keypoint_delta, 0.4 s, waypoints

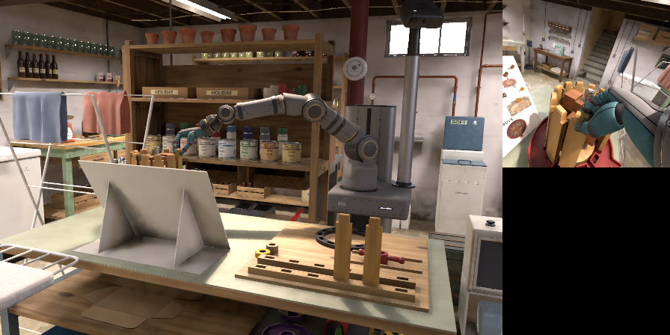R -252 203 1502, -34 84 -43, -91 -18 38, 8, tips 12 30 105, 20 50 105, 5 51 105. Base. Camera 461, 0 17 99, 100 -1 0

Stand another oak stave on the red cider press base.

R500513500493499504507502498t501504499i500498499m500499499 B500500500
